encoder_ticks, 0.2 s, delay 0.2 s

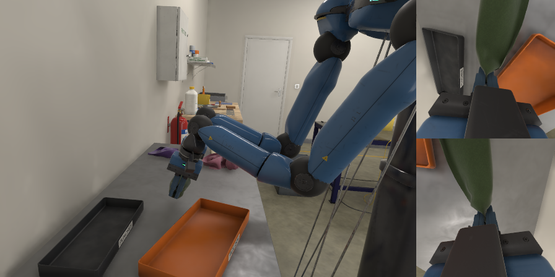R joints -1 11 102 -1 -95 -88, 563 -209 99, 31 -1 -95, 95 -2 31, 8. L joints -28 20 89 -8 -93 -65, 566 -10 99, 31 -1 -95, -95 3 -31, 8. Torso joints 756. Base. Camera 440 737 469, 4 -97 -24, -100 -6 5
2035,2173,3212,2040,967,1051,8,1724,2277,3062,1954,991,1312,8,756,0,0,2048

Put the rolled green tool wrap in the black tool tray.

2036,2172,3215,2041,967,1051,6,1724,2276,3065,1954,990,1312,6,756,0,8,2048
